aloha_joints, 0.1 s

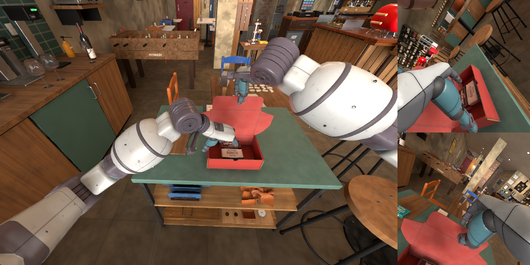R joints 99 33 -63 111 37 -82 56, 791 -3 1100, 26 5 -96, 94 21 26, 23, tips 21 36 153, 30 79 155, 6 81 154. L joints 61 34 -37 124 50 -77 -17, 647 38 939, 32 2 -95, -36 93 -10, 80, tips 21 11 153, 21 -126 154, 9 -54 92. Torso joints 443. Head 15 42. Camera 215 21 1404, 71 18 -68, 25 -97 0
[1.073, 0.595, -0.639, 2.166, 0.865, -1.337, -0.288, 0.67, 0.021, 0.011, 0.153, 0.021, -0.126, 0.154, 0.009, -0.054, 0.092, 1.733, 0.580, -1.108, 1.941, 0.653, -1.424, 0.972, 0.20, 0.021, 0.036, 0.153, 0.030, 0.079, 0.155, 0.006, 0.081, 0.154, 0.443, 0.253, 0.742]

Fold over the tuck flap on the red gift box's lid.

[1.073, 0.595, -0.639, 2.166, 0.865, -1.337, -0.288, 0.67, 0.021, 0.011, 0.153, 0.021, -0.127, 0.154, 0.009, -0.054, 0.093, 1.712, 0.581, -1.115, 1.934, 0.634, -1.401, 0.970, 0.13, 0.021, 0.040, 0.153, 0.030, 0.073, 0.155, 0.006, 0.077, 0.154, 0.443, 0.253, 0.742]
